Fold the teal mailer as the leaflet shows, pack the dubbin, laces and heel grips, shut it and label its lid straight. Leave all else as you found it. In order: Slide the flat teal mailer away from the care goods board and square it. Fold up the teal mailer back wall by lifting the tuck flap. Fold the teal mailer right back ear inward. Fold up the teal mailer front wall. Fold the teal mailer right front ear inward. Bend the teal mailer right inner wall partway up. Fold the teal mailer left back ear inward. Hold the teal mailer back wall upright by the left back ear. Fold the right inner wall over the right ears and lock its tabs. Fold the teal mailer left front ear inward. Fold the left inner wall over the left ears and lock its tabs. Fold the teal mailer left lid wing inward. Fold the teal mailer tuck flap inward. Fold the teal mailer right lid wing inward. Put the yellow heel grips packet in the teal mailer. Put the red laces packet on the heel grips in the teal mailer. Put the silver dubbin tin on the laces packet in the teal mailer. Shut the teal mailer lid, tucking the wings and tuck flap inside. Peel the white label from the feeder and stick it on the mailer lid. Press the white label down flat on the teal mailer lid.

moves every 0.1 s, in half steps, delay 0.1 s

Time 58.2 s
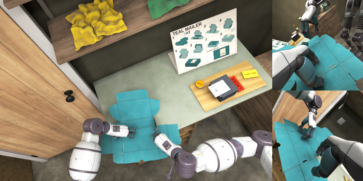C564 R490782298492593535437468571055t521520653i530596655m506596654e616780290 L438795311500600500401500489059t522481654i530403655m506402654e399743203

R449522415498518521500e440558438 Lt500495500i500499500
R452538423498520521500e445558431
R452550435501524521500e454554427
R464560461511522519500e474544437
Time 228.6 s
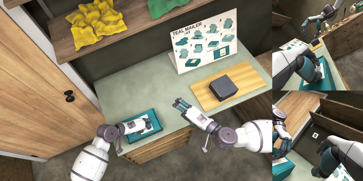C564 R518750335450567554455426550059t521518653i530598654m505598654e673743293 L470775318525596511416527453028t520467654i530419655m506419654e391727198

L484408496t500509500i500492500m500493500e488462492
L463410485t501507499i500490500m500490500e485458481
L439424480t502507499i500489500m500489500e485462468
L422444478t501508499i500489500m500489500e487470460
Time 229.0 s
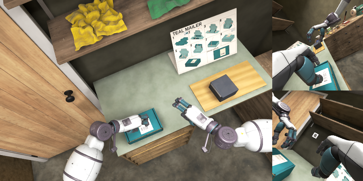C564 R518750334450567554455426550059t521518653i530598654m505598654e673743293 L461759315525596511416527454050t521477653i530407655m506407654e388719194

L413458477e490472459
L409470476t500504500i500496500e492476460
L407474475e492478462
L404480473e493482461
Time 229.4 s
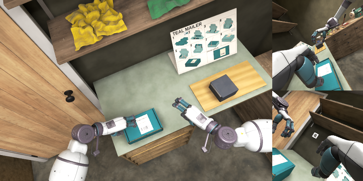C564 R518750335450567554455426550059t521518653i530598654m505598654e673743293 L445752311525596512416528454060t521482653i530402655m506402654e386714186

L400486471e494482463
L418490476e496484473
L457498487
hold
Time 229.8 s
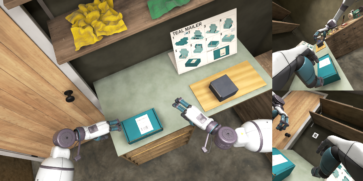C564 R518750334450567555455426550059t521518653i530598654m505598654e673743293 L429750306525596512416528454061t521483653i530402655m506402654e386711180

L504502502
L502500501
hold
hold
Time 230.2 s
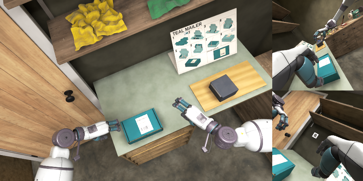C564 R518750334450567554455426550059t521518653i530598654m505598654e673743293 L429750306525596511416527454061t521483653i530402655m506402654e386711180

hold
hold
hold
hold
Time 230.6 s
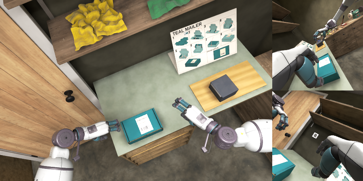C564 R518750334450567554455426550059t521518653i530598654m505598654e673743293 L429750306525596511416527454061t521483653i530402655m506402654e386711180

hold
hold
hold
hold
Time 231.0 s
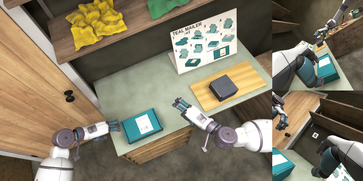C564 R518750334450567554455426550059t521518653i530598654m505598654e673743293 L429750306525596511416527454061t521483653i530402655m506402654e386711180

done
